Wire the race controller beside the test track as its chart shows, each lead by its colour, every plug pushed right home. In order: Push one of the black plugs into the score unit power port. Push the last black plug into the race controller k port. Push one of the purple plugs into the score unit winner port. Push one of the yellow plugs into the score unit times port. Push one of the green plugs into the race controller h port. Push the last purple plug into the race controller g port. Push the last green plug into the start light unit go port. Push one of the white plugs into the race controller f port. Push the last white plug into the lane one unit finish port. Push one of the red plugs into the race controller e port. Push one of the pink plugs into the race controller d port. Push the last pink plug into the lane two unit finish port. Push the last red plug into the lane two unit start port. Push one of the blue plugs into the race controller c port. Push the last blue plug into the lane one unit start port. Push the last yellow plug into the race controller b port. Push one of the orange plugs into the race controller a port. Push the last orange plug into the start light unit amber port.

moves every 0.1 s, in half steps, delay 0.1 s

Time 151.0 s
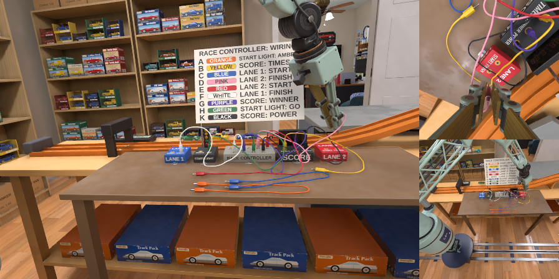C515 R599547444543588519465497594011e477397397

R500516500
R500532500502500499500
R500548500
R499552498501500497500
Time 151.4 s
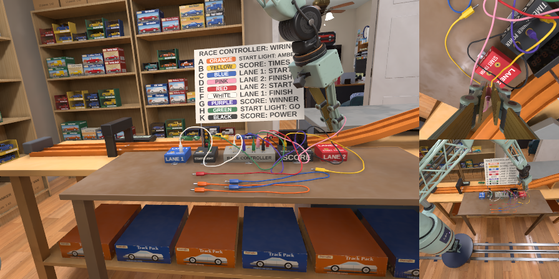C515 R599550444543588519465496594011e478399398

R500544500501500497500
R500532500
R499520498
R500514500
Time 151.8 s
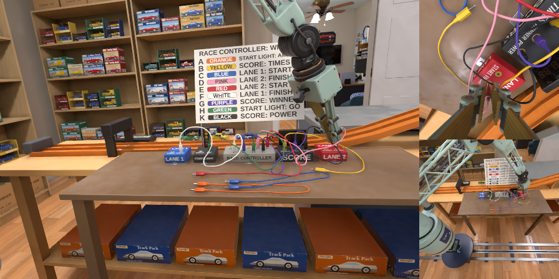C515 R599560444544588520465496594011e481405398

R500514500
R500516500
R500520500
R498522501
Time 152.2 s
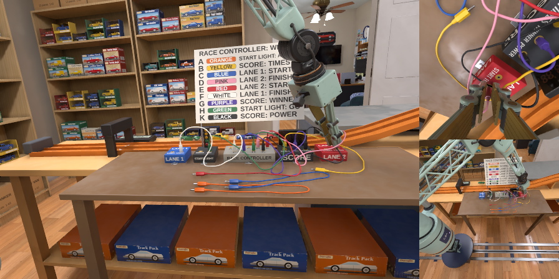C515 R599562444544587520465496594011e482407399

R500524500
R500524500
hold
hold
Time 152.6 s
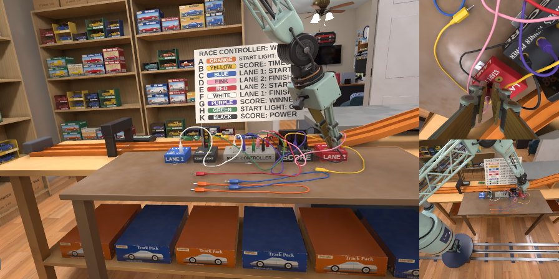C515 R600564444545587520465496594011e482408399

R497510499
R497502499499500503510
R497500499499500503509
hold
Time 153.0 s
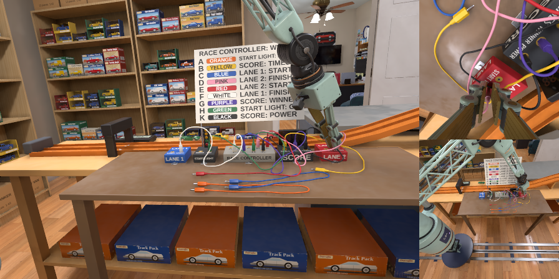C515 R599564444545587520465496594012e482407399

hold
hold
R500494500499500503500
R497482499500502504500
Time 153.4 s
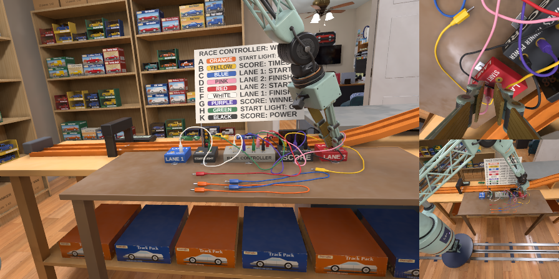C515 R599564444544587520465496594020e482407399

R492454497499502512500
R486424493498504519500
R471396485495506528500
R447386476495506537500
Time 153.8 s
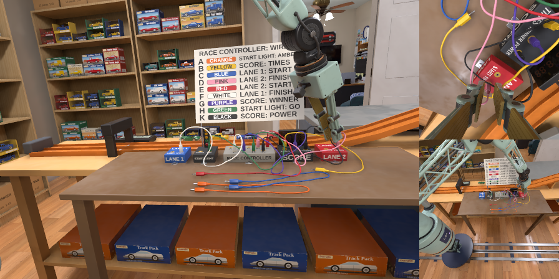C515 R598555443538591519467495594020e480402398

R415404469493506543500
R387438464493508547500
R370470472492508550500
R363486479491508553500
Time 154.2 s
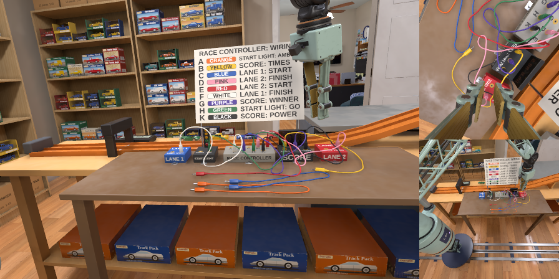C515 R580535436513598513474491596020e474391394

R357500486491508553500
R356506489492508554500
R356506489492508554500
R358510493492508554500
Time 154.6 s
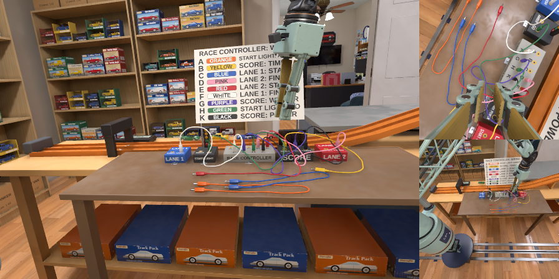C515 R550534432480598508484489598020e472388394

R356514494492508554500
R358520493493508556500
R363532490495508555500
R372546489494508553500
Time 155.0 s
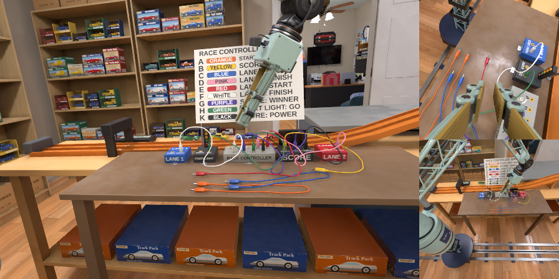C515 R520537430449586505495491599020e475393396

R396568489493508552500
R426588492494508549500
R457594493495506542500
R479588497497506537500
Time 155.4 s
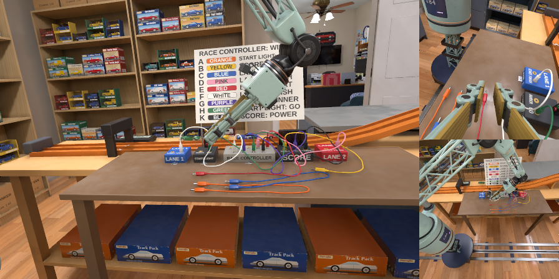C515 R498550427423564505503496600020e485412397

R493568499496506526500
R497544499499504516500
R497518499501502506500
hold
